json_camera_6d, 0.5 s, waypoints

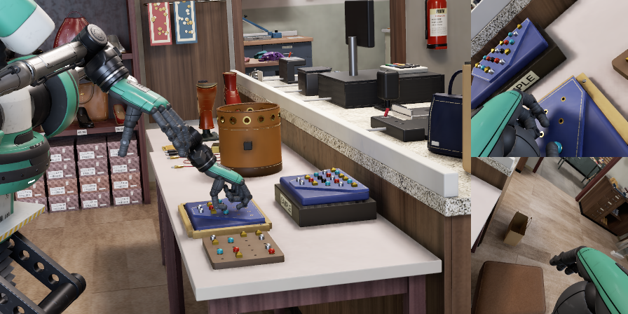R -150 -13 1432, 6 98 20, 99 -3 -17, 96, tips 15 -12 123, 21 106 124, 4 106 125, -13 107 122, -28 104 102. L -10 144 2090, 5 98 19, -99 8 -15, 12, tips 17 -28 106, 17 -66 108, 7 -43 74, -10 -40 66, -22 -39 59. Camera 590, -6 -98 -20
{"right": {"position": [-0.150, -0.013, 1.432], "rotation": [0.157, -0.205, 0.966, 0.986, -0.025, -0.165], "gripper": 0.096, "thumb": [0.015, -0.012, 0.123], "index": [0.021, 0.106, 0.124], "middle": [0.004, 0.106, 0.125], "ring": [-0.013, 0.107, 0.122], "little": [-0.028, 0.104, 0.102]}, "left": {"position": [-0.010, 0.144, 2.090], "rotation": [0.163, 0.179, -0.970, -0.985, 0.080, -0.151], "gripper": 0.012, "thumb": [0.017, -0.028, 0.106], "index": [0.017, -0.066, 0.108], "middle": [0.007, -0.043, 0.074], "ring": [-0.010, -0.040, 0.066], "little": [-0.022, -0.039, 0.059]}}

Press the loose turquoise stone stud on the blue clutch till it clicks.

{"right": {"position": [-0.148, -0.014, 1.433], "rotation": [0.155, -0.203, 0.967, 0.986, -0.024, -0.163], "gripper": 0.096, "thumb": [0.015, -0.012, 0.123], "index": [0.021, 0.106, 0.124], "middle": [0.004, 0.106, 0.125], "ring": [-0.013, 0.107, 0.122], "little": [-0.028, 0.104, 0.102]}, "left": {"position": [0.003, 0.138, 2.051], "rotation": [0.166, 0.178, -0.970, -0.985, 0.079, -0.154], "gripper": 0.016, "thumb": [0.018, -0.025, 0.109], "index": [0.017, -0.066, 0.108], "middle": [0.007, -0.043, 0.074], "ring": [-0.010, -0.040, 0.066], "little": [-0.021, -0.039, 0.060]}}
